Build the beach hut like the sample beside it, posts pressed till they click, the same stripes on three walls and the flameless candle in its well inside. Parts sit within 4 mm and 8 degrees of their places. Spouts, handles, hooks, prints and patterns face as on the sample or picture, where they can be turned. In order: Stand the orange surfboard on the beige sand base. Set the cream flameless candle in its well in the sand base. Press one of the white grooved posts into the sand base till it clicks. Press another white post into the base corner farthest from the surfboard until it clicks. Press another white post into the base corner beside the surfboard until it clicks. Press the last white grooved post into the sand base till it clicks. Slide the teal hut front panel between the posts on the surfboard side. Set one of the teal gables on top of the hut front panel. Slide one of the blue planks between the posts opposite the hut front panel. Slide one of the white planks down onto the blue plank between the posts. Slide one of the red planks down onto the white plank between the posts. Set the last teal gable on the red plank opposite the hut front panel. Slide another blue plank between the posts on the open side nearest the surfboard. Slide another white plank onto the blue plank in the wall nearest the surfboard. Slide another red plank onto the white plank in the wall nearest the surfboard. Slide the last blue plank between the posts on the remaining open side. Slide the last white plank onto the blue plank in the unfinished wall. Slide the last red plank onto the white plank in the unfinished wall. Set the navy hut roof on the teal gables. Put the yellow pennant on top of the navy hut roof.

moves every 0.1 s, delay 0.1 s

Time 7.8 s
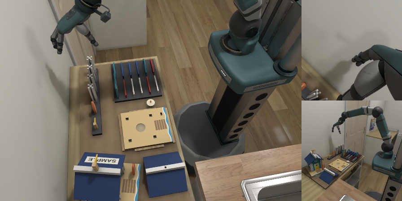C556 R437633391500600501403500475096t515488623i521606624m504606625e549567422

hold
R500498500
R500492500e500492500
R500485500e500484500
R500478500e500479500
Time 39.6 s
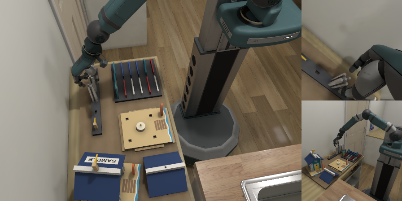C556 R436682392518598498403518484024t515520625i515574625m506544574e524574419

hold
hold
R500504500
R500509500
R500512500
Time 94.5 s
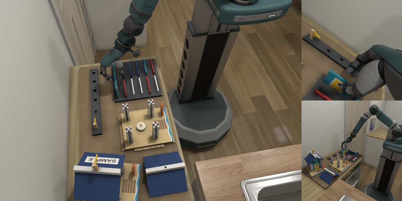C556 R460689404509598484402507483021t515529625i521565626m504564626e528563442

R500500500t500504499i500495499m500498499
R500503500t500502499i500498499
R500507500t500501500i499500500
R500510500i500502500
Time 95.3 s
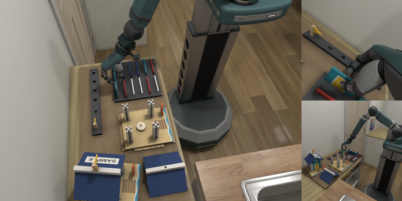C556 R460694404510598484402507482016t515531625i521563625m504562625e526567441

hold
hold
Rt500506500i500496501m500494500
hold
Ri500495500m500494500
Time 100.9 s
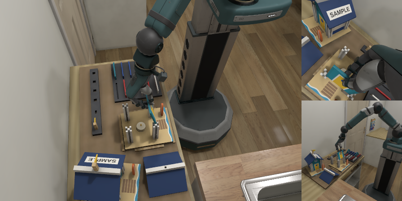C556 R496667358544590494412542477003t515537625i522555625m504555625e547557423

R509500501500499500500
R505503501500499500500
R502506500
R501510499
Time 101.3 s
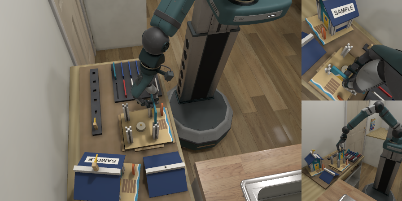C556 R499668358544590494412541476004t515536625i522555625m504555625e548556423

R501512499
R501514500
R501516500
R501518500
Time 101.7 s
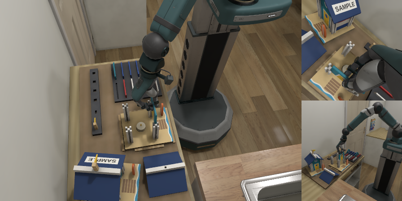C556 R499674358544590494412541476004t515536625i522555625m504555625e547559421

R501519500
R501520500
R501521500
R501521500
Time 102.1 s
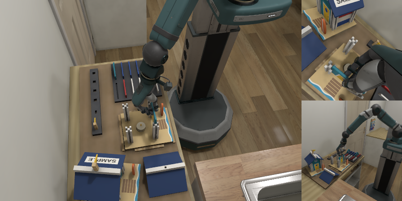C556 R499682358544590494412541476004t515536625i522555625m504555625e544564419

R501520500
R501517500
R501513500t501505499i499498500m500498500
R501507500t500502500i500499500m500499500
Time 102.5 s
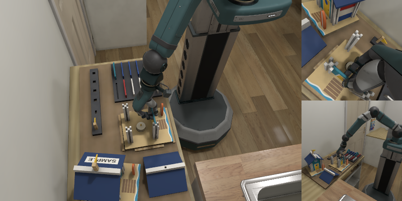C556 R499690358544590494412541476004t515536625i522555625m504555625e542568417

Rt500499500i500501500m500501500
Rt500497500i501503500m500504500
Rt500495500i500506500m500506500
Rt500490499i500513500m500511500
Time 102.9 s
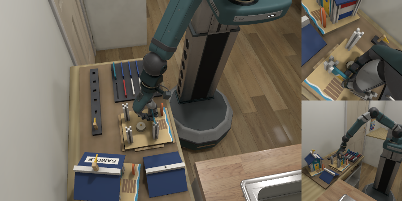C556 R499691358544590494412541476008t515534625i522557625m504557625e542569417

Rt500493499i499512500m500510500
Rt500496499i500506500m500506500
Ri500501500
hold
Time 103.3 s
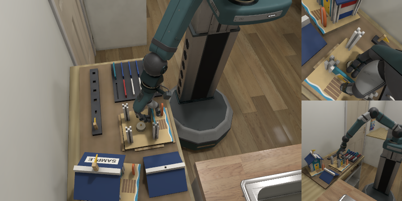C556 R499691358544590494412542476026t515526624i521567625m504567625e542569417

hold
hold
R500492500
R500483500
R500469501
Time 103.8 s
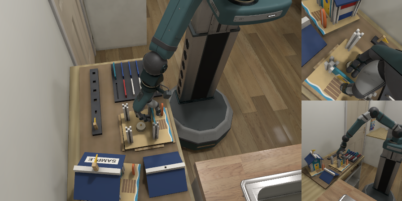C556 R499687358544590494412541476026t515526624i521567625m504567625e543566418

R500459504t500505500i500495500m501496500
R499458515499499502500t500504499i500498499m501498499
R497464528499499503500t500504500i500496500m500496500
R496482541499499504500m500499500
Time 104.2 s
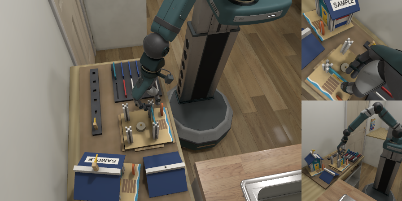C556 R498671364542591493411539475019t515530624i521564625m504564625e548554426

R496499549498499506500m500499501
R496510552498499507500t500502500m500499500
R495513553499500507500t500499500m500499500
R495514553500500506500t500500501
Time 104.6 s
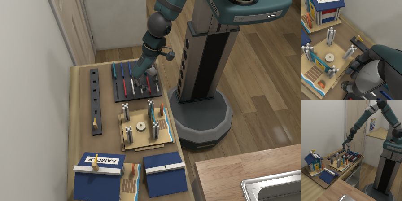C556 R496673385533594491408529473016t515532624i521563625m504563625e549547436

R495514553500501507500t500499500
R494514553500502507500
R494515553501502507500
R494516553501502507500
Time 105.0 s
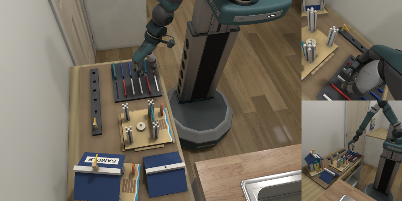C556 R494679407523597491405520475017t515531624i521562625m504562625e545546444

R495517552502503507500
R495519548502503507500
R496521543502503506500
R496521536502503505500
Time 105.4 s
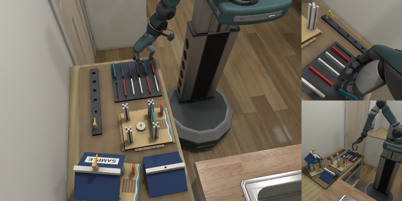C556 R492687427512599492403511480017t515531624i521562625m504562625e539549450

R497519530502502504500
R498514522502502503500
R499510515501501502500
R499505507
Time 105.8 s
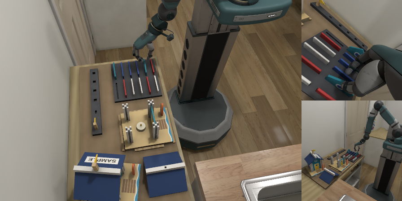C556 R491694436508600494402507483017t515531624i521562625m504562625e533553453

hold
hold
hold
R500504501
R500509501
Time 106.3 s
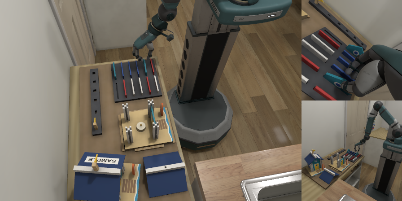C556 R491695437508600494402506483017t515531624i521562625m504562625e532554453

R500512500
R500512500
R500511500
R500509500500501499500
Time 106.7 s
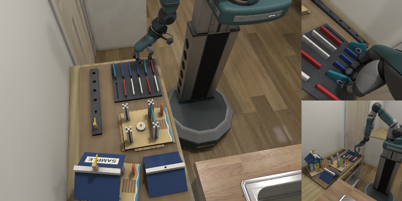C556 R491700437508600494402507483017t515531624i521562625m504562625e528559452

R500505500
R500501500500500500500
R500500500
Rt500504500i500495500m500495500
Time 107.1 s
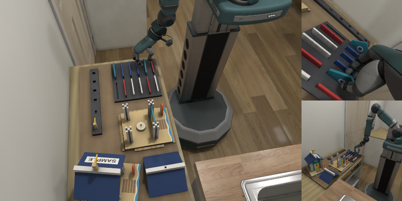C556 R491701437508599494402507483017t515531624i521562625m504562625e527560452

hold
Rt500504500i500495500m500495500
Rt500504500i500494500m500495500
Rt500504500i500495500m500495500
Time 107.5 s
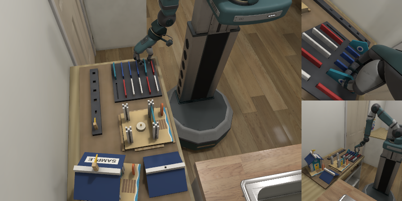C556 R491701437508599494402507483007t515535624i522557626m504557626e527560452

Rt500504500i500494500m500495500
Rt500501499i499498499m500499499
Rt500504499i499497499
Ri499498499
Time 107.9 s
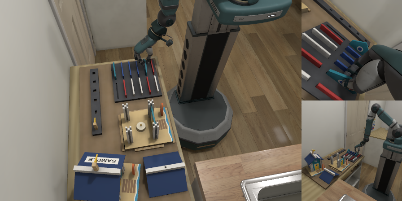C556 R491701437508599494402507483004t515535624i521554626m504554625e527560452

Rt500506499i500497499m500498500
Ri500496499
hold
hold
R500493500
